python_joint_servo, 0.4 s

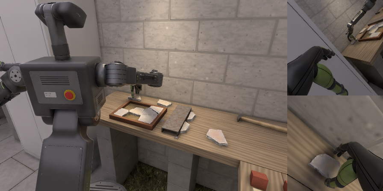R joints 67 35 -81 81 37 -68 71, 612 -207 42, -1 -1 -100, 96 -28 -1, 74, tips 14 2 124, 24 91 126, 7 91 125, -10 40 66, -21 39 59. L joints -12 54 60 103 119 -101 -47, 301 439 283, 28 -38 -88, -51 72 -47, 96, tips 15 12 123, 21 -106 124, 4 -106 125, -13 -107 122, -28 -104 102. Torso joints 427. Base. Camera -665 -415 603, 91 10 -41, 10 -100 -2
right.servo_j([1.172, 0.612, -1.417, 1.409, 0.653, -1.179, 1.231])
right.gripper.move(0.074)
right.move_thumb(0.014, 0.002, 0.124)
right.move_index(0.024, 0.091, 0.126)
right.move_middle(0.007, 0.091, 0.125)
right.move_ring(-0.010, 0.040, 0.066)
right.move_little(-0.021, 0.039, 0.059)
left.servo_j([-0.207, 0.937, 1.042, 1.795, 2.069, -1.756, -0.818])
left.gripper.move(0.096)
left.move_thumb(0.015, 0.012, 0.123)
left.move_index(0.021, -0.106, 0.124)
left.move_middle(0.004, -0.106, 0.125)
left.move_ring(-0.013, -0.107, 0.122)
left.move_little(-0.028, -0.104, 0.102)
torso.move(0.427)
base.move(0.000, 0.000, 0.000)

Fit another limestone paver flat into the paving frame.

right.servo_j([1.131, 0.593, -1.424, 1.366, 0.616, -1.134, 1.244])
right.gripper.move(0.062)
right.move_thumb(0.015, 0.009, 0.125)
right.move_index(0.024, 0.087, 0.126)
right.move_middle(0.007, 0.086, 0.126)
right.move_little(-0.021, 0.040, 0.060)
